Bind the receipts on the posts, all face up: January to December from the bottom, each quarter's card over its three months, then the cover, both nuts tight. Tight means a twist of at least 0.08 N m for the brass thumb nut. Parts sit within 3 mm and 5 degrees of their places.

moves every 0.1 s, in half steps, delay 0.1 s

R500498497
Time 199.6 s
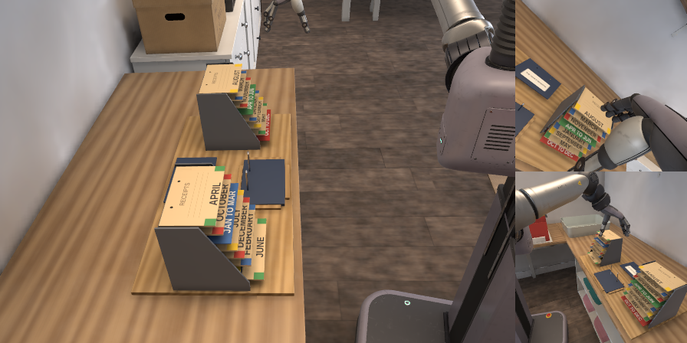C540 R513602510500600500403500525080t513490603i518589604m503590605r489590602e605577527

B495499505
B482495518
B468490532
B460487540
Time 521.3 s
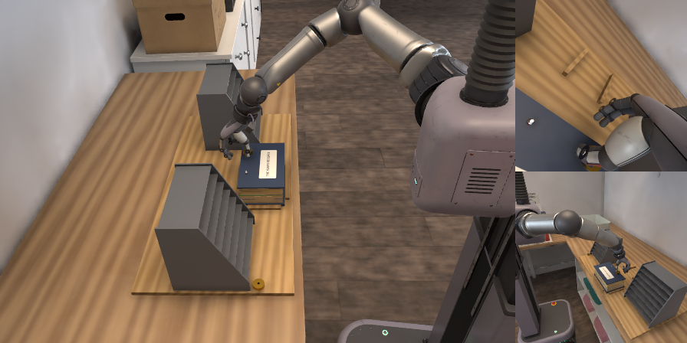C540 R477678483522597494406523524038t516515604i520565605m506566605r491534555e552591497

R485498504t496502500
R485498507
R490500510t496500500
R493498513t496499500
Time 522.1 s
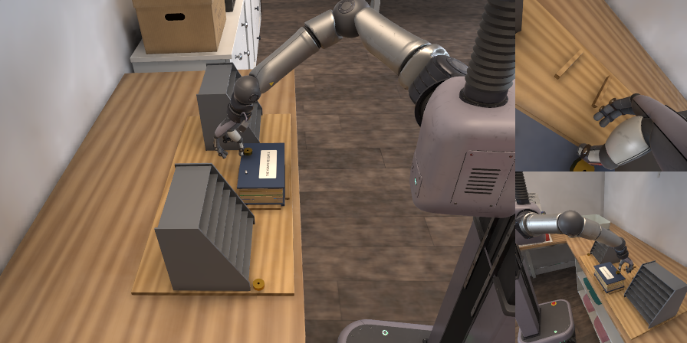C540 R473677485522597494406523524037t515516604i520565605m506566605r491534555e550592495

R507498515t496496500
R508498513t497495500
R511500513
R515500511t497494500
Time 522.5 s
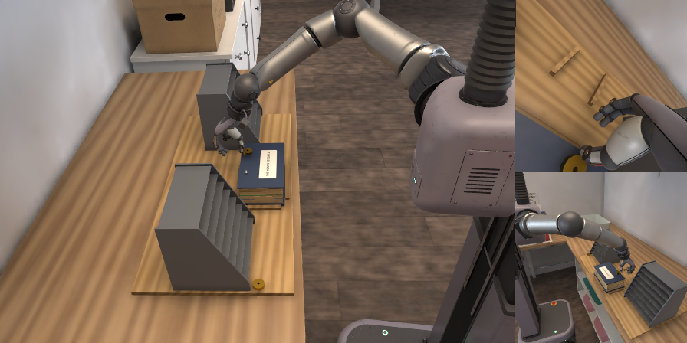C540 R473677488522597494406523524037t512516604i520565605m506566605r491534555e550592496

R519500508t498493500
R501498498t498492500
Rt497490500
Rt500492500
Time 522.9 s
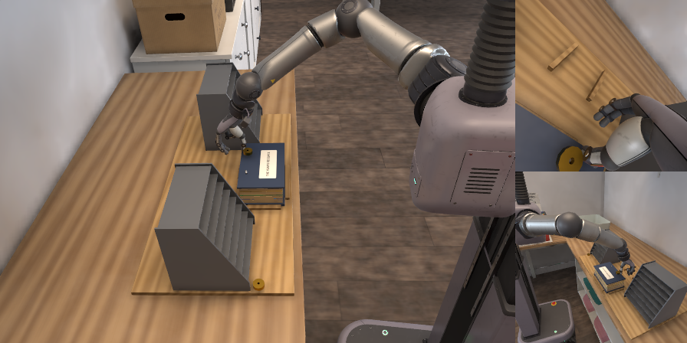C540 R475678490522597494406523524037t510515604i520565605m506566605r491534555e552592497

Rt501493500
Rt503495500
Rt504496501
Rt505496501
R502492494t506496501
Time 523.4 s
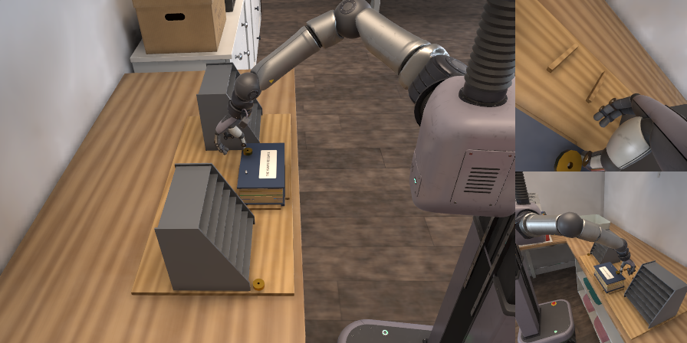C540 R474678490522597494406523524041t508511604i520565605m506566605r491534555e551592496

R502486494t507497500
R502482494t507497500
R502478494t507497500
R502482494t507496500
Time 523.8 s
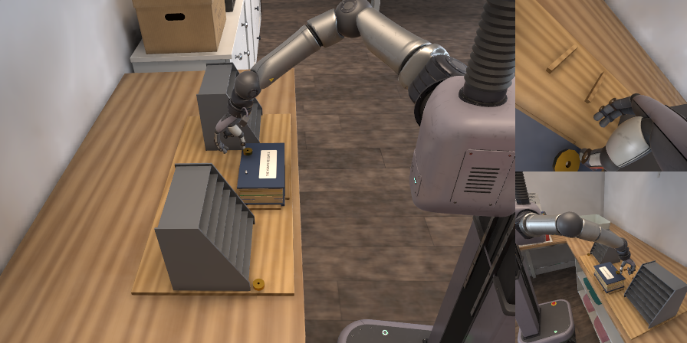C540 R474676490522597495406523524040t511513604i520565605m506566605r491534555e551592497

Rt506496501
R502494494
hold
hold
R504488495505500514500t501501500m500499500
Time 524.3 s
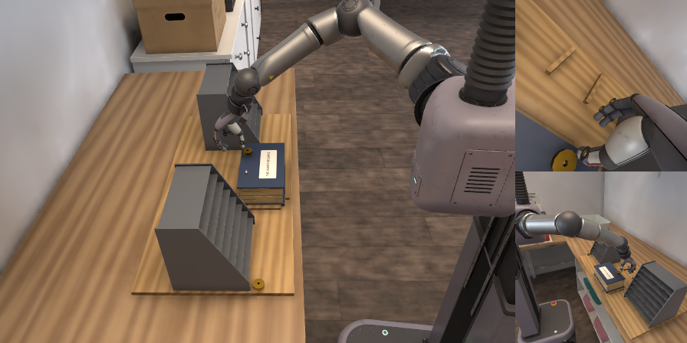C540 R474675490522597494406523524040t513513605i520565605m506566605r491534555e552591497

R509482491507498525500t500507499i500497500m500497500r500500499
R526482484508490530500t500512498i499495500m500495499r500500498
R546488477505482528500t500515497i499493500m500493499r500500498
R559494469504474522500t499497500i500500501m500500501r500500501
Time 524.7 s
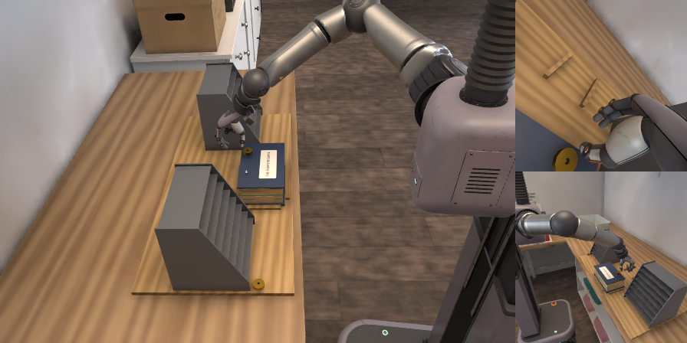C540 R474673489513599498404513523031t514519604i520563605m506563605r491534554e556590499

R562498466502468518500m500502501
R545500471501462513500i501503500
R526506482500458507500
R511510491500460503500
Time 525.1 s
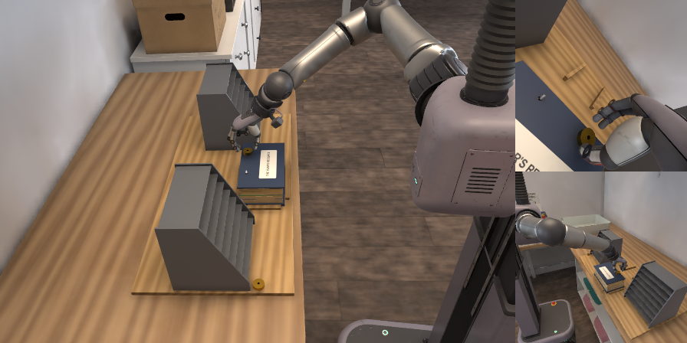C540 R484673484501600500400501505033t513517604i520562605m506563605r491534555e569594504

R502516497499466502500
R501514498
R500512500
R501506498500496500500
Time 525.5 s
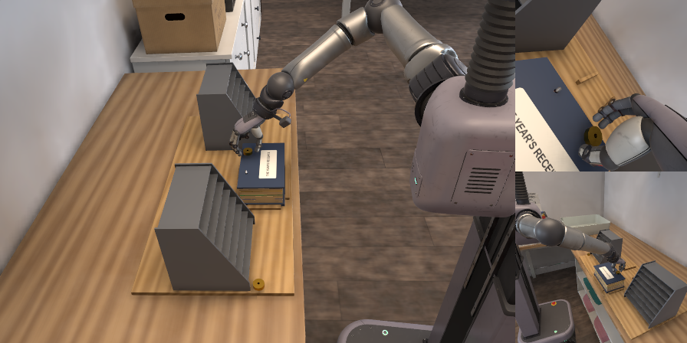C540 R484675484500600500401500488034t513516604i520563605m506563605r491534555e570594504

hold
hold
hold
Rt500504500i500496500m500495500
Rt500505500
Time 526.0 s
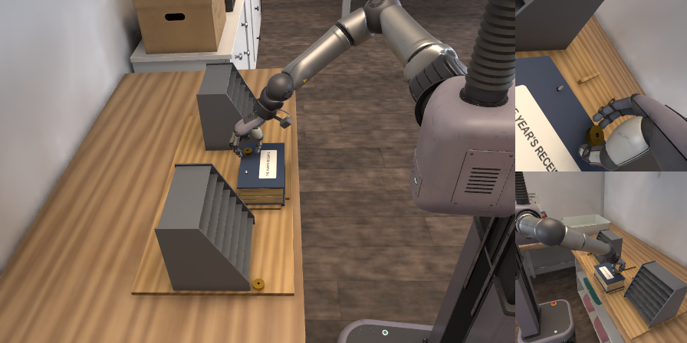C540 R484676484500600500401500486033t513516604i520563605m506563605r491534555e569594504

Ri500495500m500495500
Rt500504500i500495500m500495500
Ri500496500m500494500
Rt500503500i500495500m500500499
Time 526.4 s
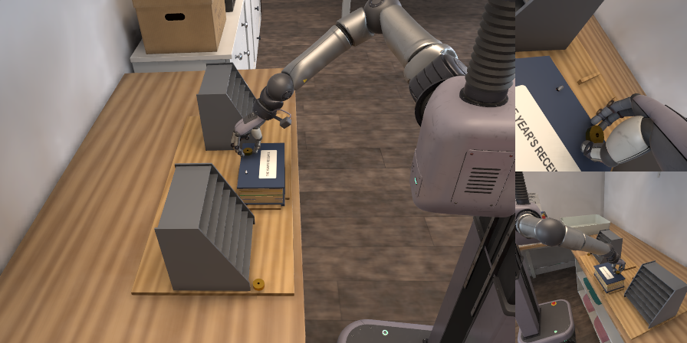C540 R484676484500600500401500486022t513522604i520556605m506557606r491534555e569594504

R501500498t500503500i500495500
Rt500499500i500495500
Rt499500500i499500500m500499500
Rt501510497i499495498m499493498r500500499
Rt502521493i498490496m499489496r500500498
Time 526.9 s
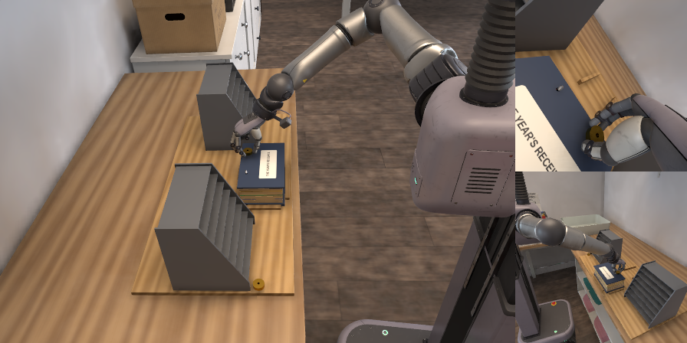C540 R484676484500600500401500486020t513522604i520553606m506558605r491534555e569594504

Rt503526490i498487495m499487495
Rr500500498
Ri498487495m500487495r500500498
Rt502524490r500500498
Rr500500498
hold
Rr500500498
hold
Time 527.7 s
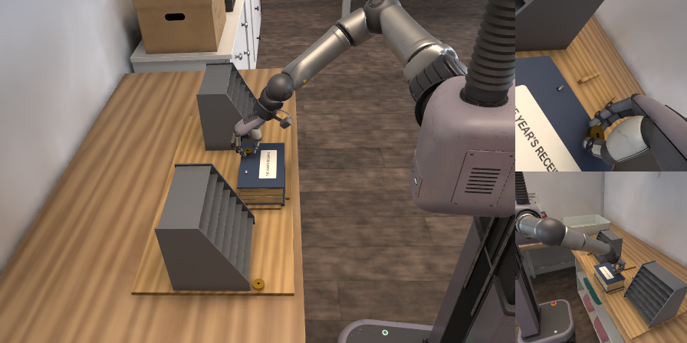C540 R484676484500600500401500487015t513526604i520551605m505556605r491534550e569594504

R500498500502506501500r500501498
R499500502502518501500
R499500502502528501500
R499500502500534500500r500501499
R499500502500538500500
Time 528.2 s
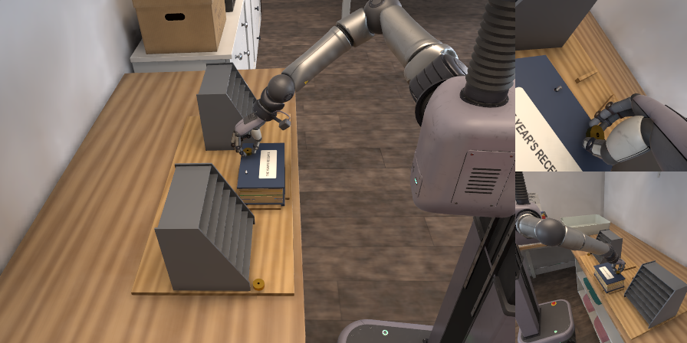C540 R484676484500600500400500493015t513526604i521551605m505556605r491535548e569594504

R498500503500540500500
R498500503500540500500
R498500503500540500500
R499500502502540501500
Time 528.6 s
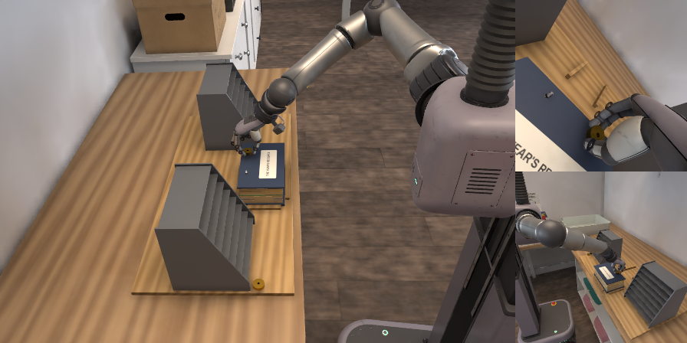C540 R484676484500600500401500513015t511526604i521550605m506556605r491536547e569595504

R500500503502540501500
R500500503500540500500
R499500504500540500500t506525490i497490496m499486494r500500499
R499500504500536500500
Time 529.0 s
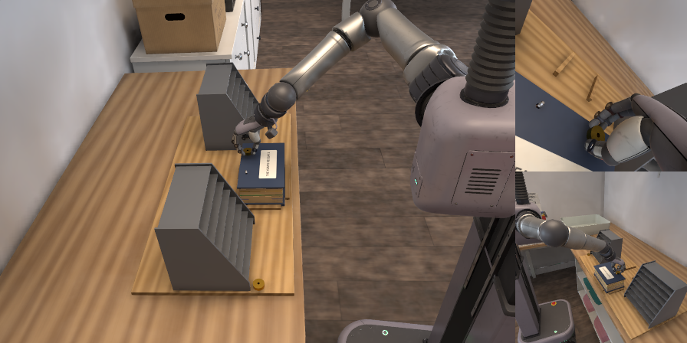C540 R484676484500600500405500531015t510525604i521550604m506556605r491536547e566596504

R502500504501530498500
R502500504501522498500
R502500504501518498500t508525489
R503500502500516500500
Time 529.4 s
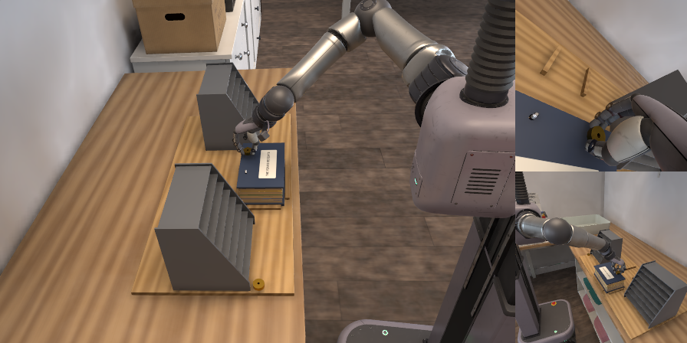C540 R483676484500600500412500548015t509525604i519550604m506556605r491536547e563595503

R503500502500514500500
R501498498500498500500
Rt509525489m498484493
hold
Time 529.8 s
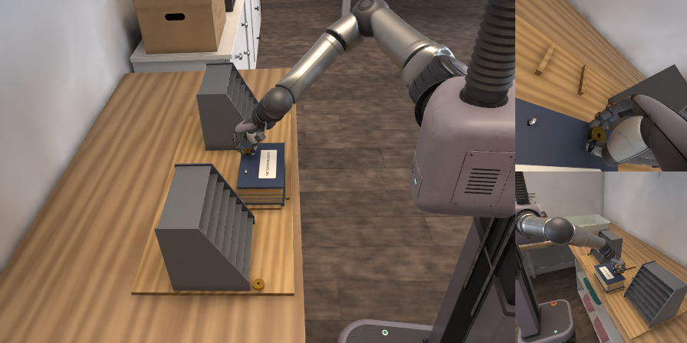C540 R483676484500600500415500553015t509526603i519550604m506557605r491536547e562594502

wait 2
Rt507519493i499493497m499488495
Rt502507498i500497499m500496498
Rt500499500i500501500m500501500
Rt500498500i500502500m500502500
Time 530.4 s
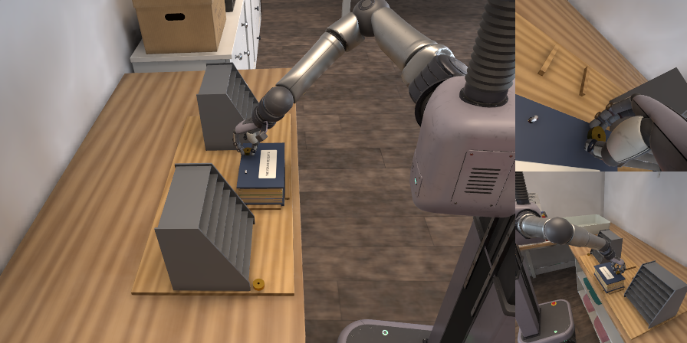C540 R483676484500600500414500550016t510525604i520550604m505557605r491536547e563594502

Rt500497500i499503500m500503500
Rt501497500i500504500m500504500
Rt502493500i500510500m500506500r500499504
Ri500511500m500502500
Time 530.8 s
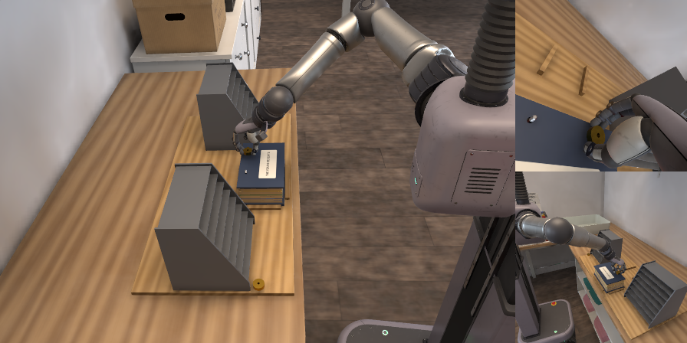C540 R483676484500600500414500551023t510522604i519554605m506560605r491536547e563594502

Rt502496501i500507501r500499504
Ri500502501r500499505
hold
Rr500499503
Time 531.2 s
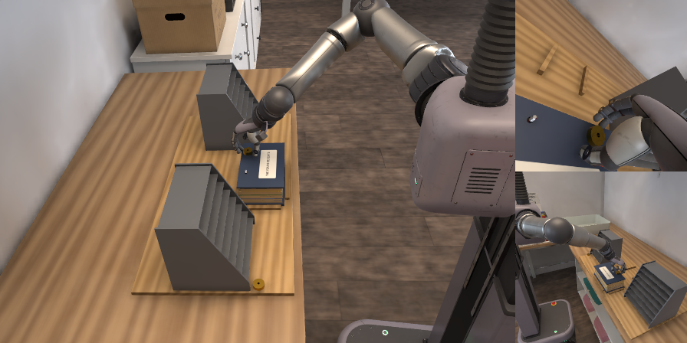C540 R484676484500600500414500551034t512516604i520564605m505563605r491534552e563594502

Rr500500502
R501492498
R501482498
R503462490500502500500
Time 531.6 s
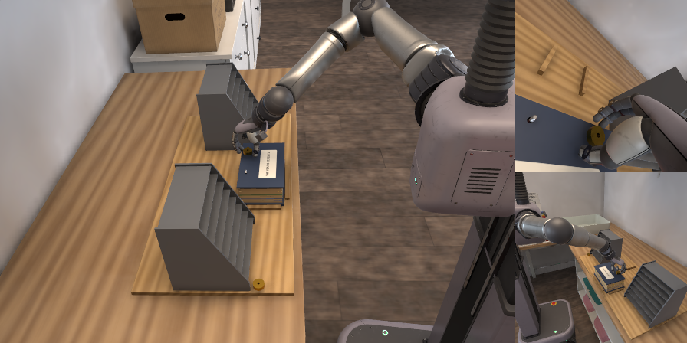C540 R484675484500600500414500551034t512516605i519563606m505563605r491534555e563594502

R506446477500508500500
R514442443500520500500
R523450406500532500500
R531464367500546500500
